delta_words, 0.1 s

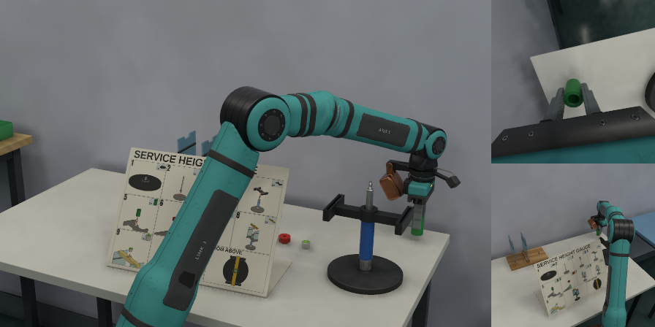R 458 786 1754, 0 100 0, -42 0 -91, 31. Camera 840, 0 34 94, 100 0 0

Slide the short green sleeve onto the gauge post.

R left 19 up 50 near 22 close 31
